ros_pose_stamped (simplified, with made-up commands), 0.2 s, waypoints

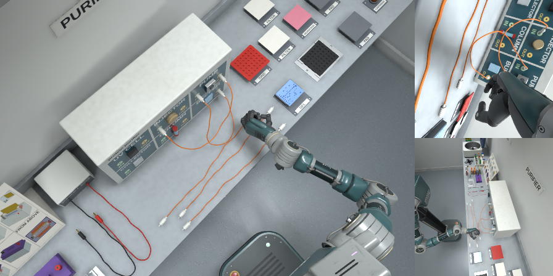R 542 -305 89, 61 -68 -42, 71 70 -11, 12, tips 18 27 106, 18 65 107, 6 43 73, -10 40 65, -21 39 59. Base. Camera 292 161 1483, 20 -19 -96, -65 -76 1
pose: {position: {x: 0.5424, y: -0.3054, z: 0.0893}, orientation: {x: 0.296, y: 0.788, z: -0.249, w: 0.479}}
gripper: {position: 0.0121}
thumb: {thumb_x: 0.0175, thumb_y: 0.0273, thumb_z: 0.1055}
index: {index_x: 0.0180, index_y: 0.0653, index_z: 0.1070}
middle: {middle_x: 0.0061, middle_y: 0.0434, middle_z: 0.0733}
ring: {ring_x: -0.0098, ring_y: 0.0402, ring_z: 0.0654}
little: {little_x: -0.0215, little_y: 0.0391, little_z: 0.0590}
base: {forward: 0.0000, left: 0.0000, turn_left: 0.000}

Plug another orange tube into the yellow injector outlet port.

pose: {position: {x: 0.5438, y: -0.3052, z: 0.0812}, orientation: {x: 0.413, y: 0.761, z: -0.266, w: 0.423}}
gripper: {position: 0.0140}
thumb: {thumb_x: 0.0173, thumb_y: 0.0263, thumb_z: 0.1061}
index: {index_x: 0.0177, index_y: 0.0673, index_z: 0.1072}
middle: {middle_x: 0.0061, middle_y: 0.0434, middle_z: 0.0742}
ring: {ring_x: -0.0098, ring_y: 0.0402, ring_z: 0.0664}
little: {little_x: -0.0210, little_y: 0.0391, little_z: 0.0595}
base: {forward: 0.0003, left: 0.0000, turn_left: 0.000}
